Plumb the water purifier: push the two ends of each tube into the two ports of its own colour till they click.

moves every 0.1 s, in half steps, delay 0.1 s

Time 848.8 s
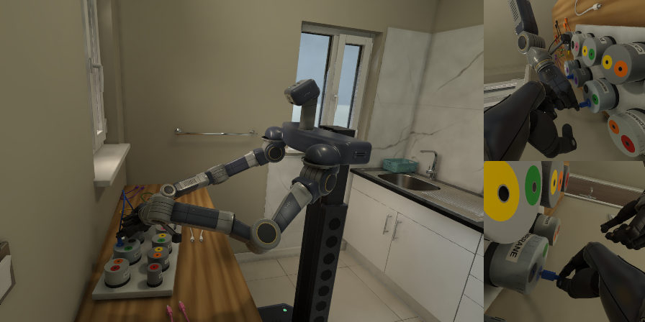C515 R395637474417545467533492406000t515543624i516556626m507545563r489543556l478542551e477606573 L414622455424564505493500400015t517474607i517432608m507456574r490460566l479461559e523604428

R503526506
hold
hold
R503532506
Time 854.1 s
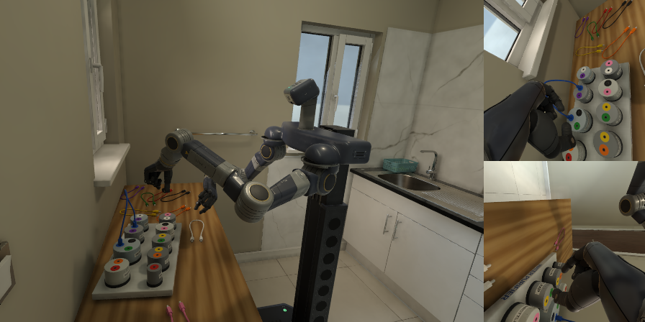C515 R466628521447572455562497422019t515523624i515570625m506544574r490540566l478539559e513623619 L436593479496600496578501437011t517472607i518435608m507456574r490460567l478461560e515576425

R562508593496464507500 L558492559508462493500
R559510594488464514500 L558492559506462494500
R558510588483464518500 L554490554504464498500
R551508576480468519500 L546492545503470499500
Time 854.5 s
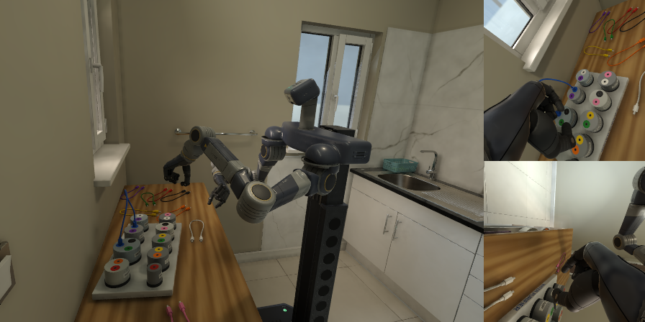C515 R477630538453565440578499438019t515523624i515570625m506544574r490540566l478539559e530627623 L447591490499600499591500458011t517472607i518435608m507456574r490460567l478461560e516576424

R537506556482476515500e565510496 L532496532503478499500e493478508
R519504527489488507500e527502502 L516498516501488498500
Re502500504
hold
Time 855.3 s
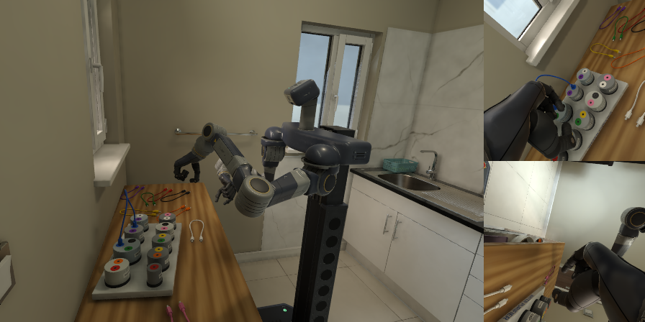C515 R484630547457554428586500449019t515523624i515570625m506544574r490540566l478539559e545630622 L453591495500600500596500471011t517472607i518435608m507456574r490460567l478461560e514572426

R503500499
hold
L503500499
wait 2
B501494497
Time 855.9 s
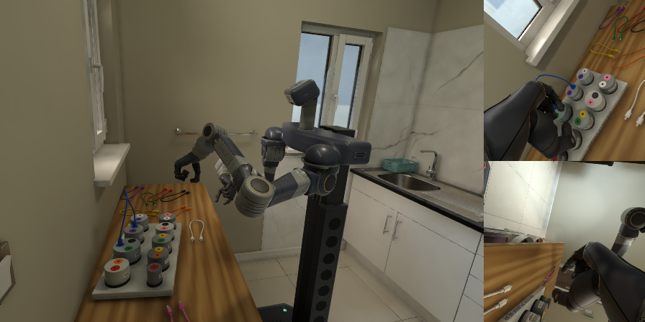C515 R484630547457554428586500449019t515523624i515570625m506544574r490540566l478539559e545630622 L453591495500600500596500471011t517472607i518435608m507456574r490460567l478461560e515572426

B502483491
B503470485
B504458479
R497502512 B504449474
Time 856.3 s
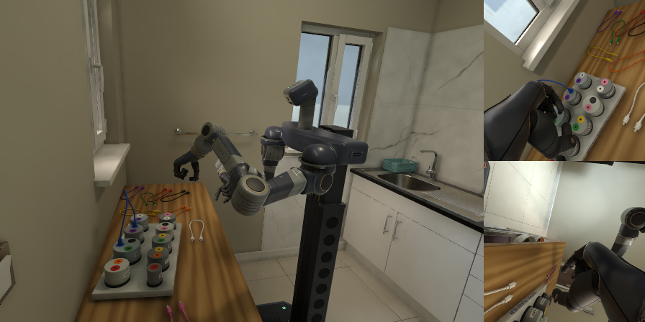C515 R482630554455555429585501447019t515523624i515570625m506544574r490540566l478539559e544630629 L450591503500600501595500469011t517472607i518435608m507456574r490460567l478461560e510572433

B504444472
B505444472
B505448473
B504455476
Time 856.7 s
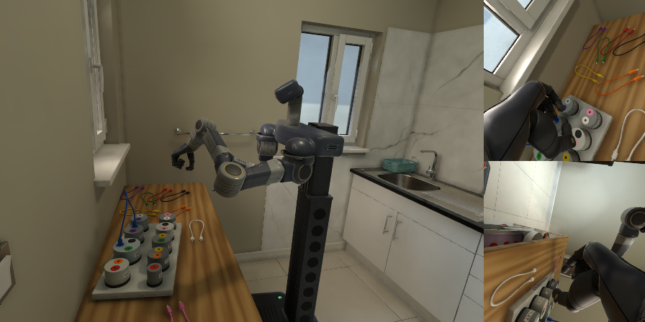C515 R476631586450554433580500440019t515523624i515570625m506544574r490540566l478539559e545630654 L440591538500600500592500461011t517472607i518435608m507456574r490460567l478461560e494572461

B503465482
B502478489
B501491495
B502492495
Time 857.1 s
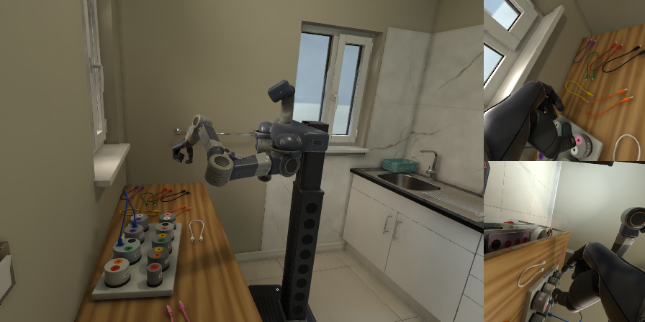C515 R474631607446554435577500436019t515523624i515570625m506544574r490540566l478539559e546630670 L435591561500600499590500456011t517472607i518435608m507456574r490460567l478461560e485572481

B505482490
B509467483
B512455476
B513447472
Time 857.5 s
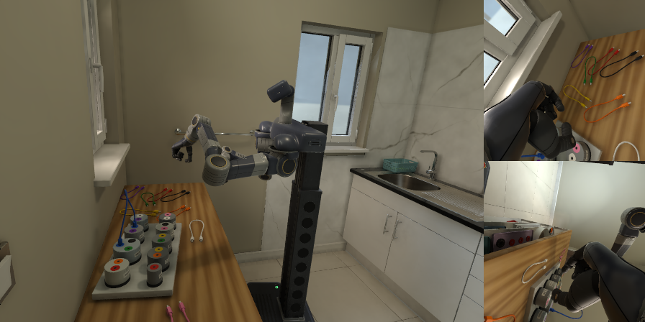C515 R473630613444555438575501433019t515523624i515570625m506544574r490540566l478539559e546630678 L433591568500600501588501453011t517472607i518435608m507456574r490460567l478461560e479572491

B514444470
B514445471
B513450473
B511458477
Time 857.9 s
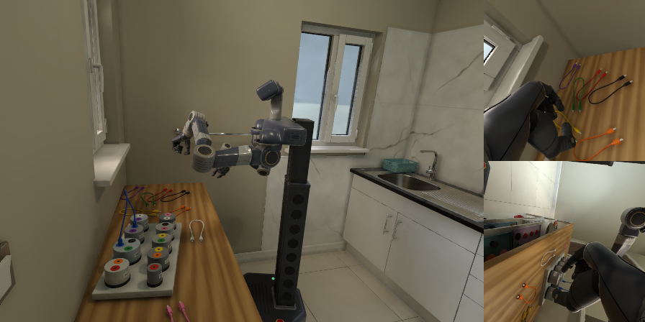C515 R468631648439554442568500427019t515523624i515570625m506544574r490540566l478539559e548630702 L424591607500600500584500445011t517472607i518435608m507456574r490460567l478461560e464572522

B508469483
B505482490
hold
hold
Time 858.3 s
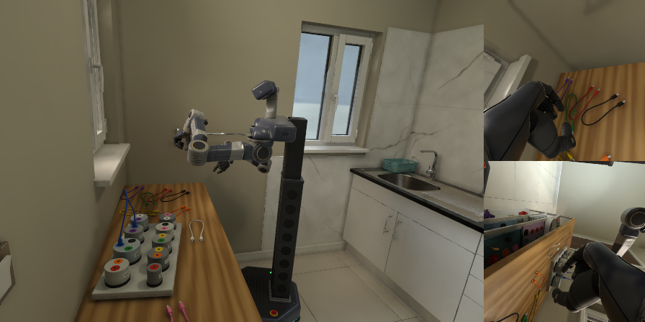C515 R467631667436554446564500424019t515523624i515570625m506544574r490540566l478539559e549630717 L421591628500600499581500441011t517472607i518435608m507456574r490460567l478461560e456572541

hold
hold
hold
hold
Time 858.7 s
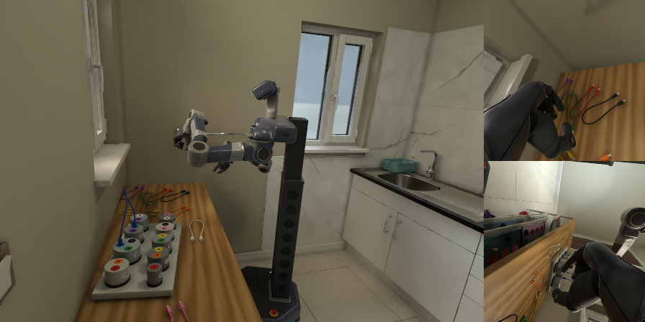C515 R467630664436554446565500424019t515523624i515570625m506544574r490540566l478539559e549630717 L421591626500600500581500441011t517472607i518435608m507456574r490460567l478461560e456572540

hold
hold
hold
hold
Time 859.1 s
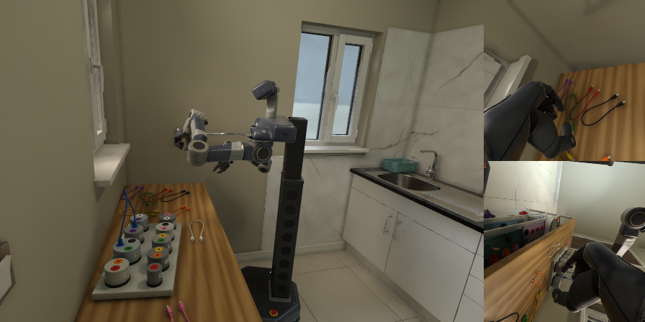C515 R467630666436554446564500424019t515523624i515570625m506544574r490540566l478539559e549630717 L421591627500600500581500441011t517472607i518435608m507456574r490460567l478461560e456572541

L494526499
L487558499
L480582498
L476594498e509552492
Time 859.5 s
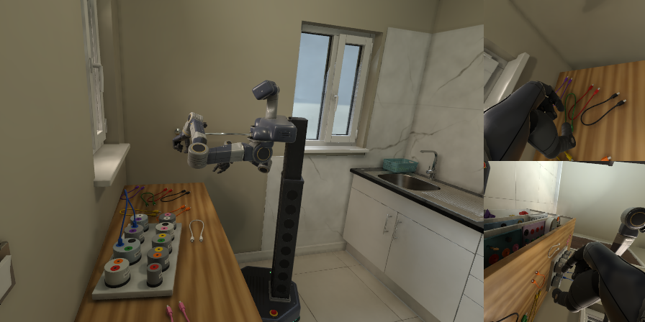C515 R467630666436554446564500424019t515523624i515570625m506544574r490540566l478539559e549630717 L420597627500600500581500441011t517472607i518435608m507456574r490460567l478461560e457576540

L476600498e511552493
L476600498e512550495
L475600499
L473600498
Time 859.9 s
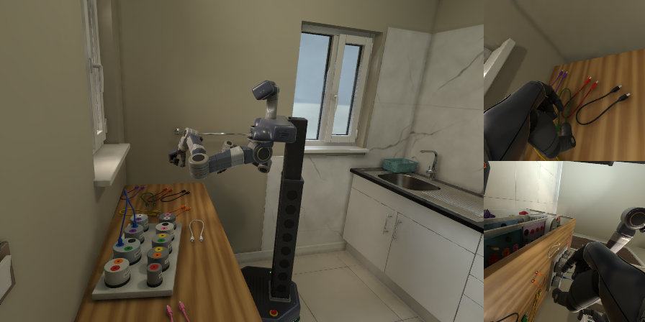C515 R467630666436554446564500424019t515523624i515570625m506544574r490540566l478539559e549630717 L413621627500600500581500441011t517472607i518435608m507456574r490460567l478461560e460590539

L476602498
L476600498e514544508
L476600498e512540511
L476598498e512540516
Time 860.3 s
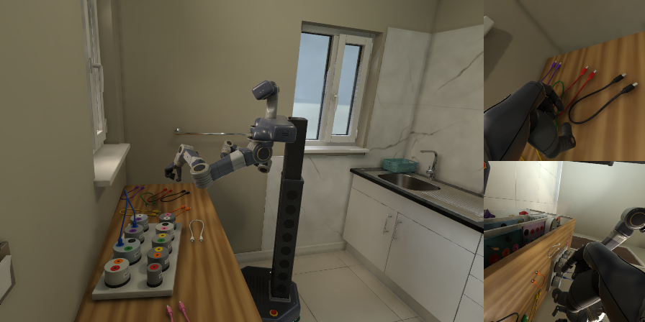C515 R467630666436554446564500424019t515523624i515570625m506544574r490540566l478539559e549630717 L408641627500600500581500441011t517472607i518435608m507456574r490460567l478461560e462598540

L479586500e509534517
L484566500
L492536498
hold
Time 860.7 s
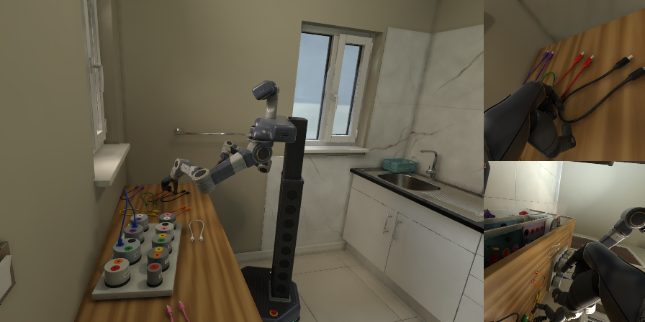C515 R467630666436554446564500424019t515523624i515570625m506544574r490540566l478539559e549630717 L403659627500600500581500441011t517472607i518435608m507456574r490460567l478461560e464606543

L501498498500498500500
hold
hold
hold
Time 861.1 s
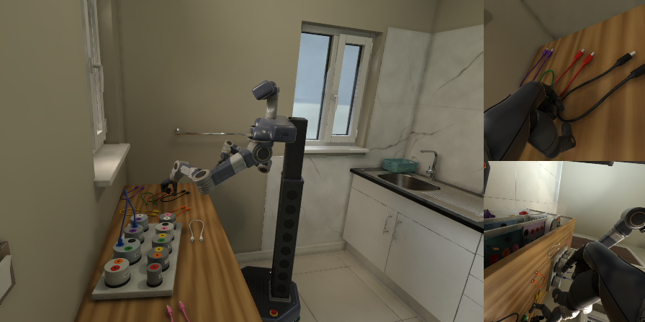C515 R467630666436554446564500424019t515523624i515570625m506544574r490540566l478539559e549630717 L402661627500600500581500442011t517472607i518435608m507456574r490460567l478461560e464606544

hold
hold
L500498500
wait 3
L511516513500496500500
